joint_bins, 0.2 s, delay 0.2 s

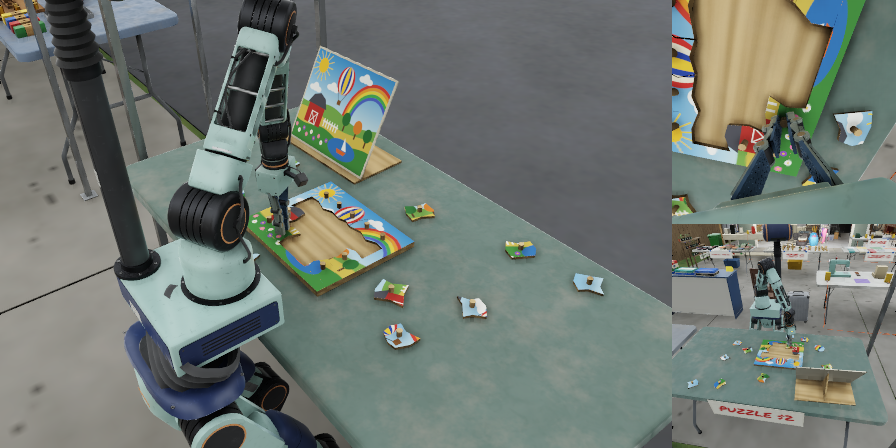R joints -26 39 21 120 -32 26 -49, 326 283 41, 0 0 -100, -86 -50 0, 12. Torso joints 329. Base. Camera -312 -888 1019, 46 66 -59, 81 -59 -3

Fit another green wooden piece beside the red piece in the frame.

128 128 128 128 128 128 128 63 128 128 128 128
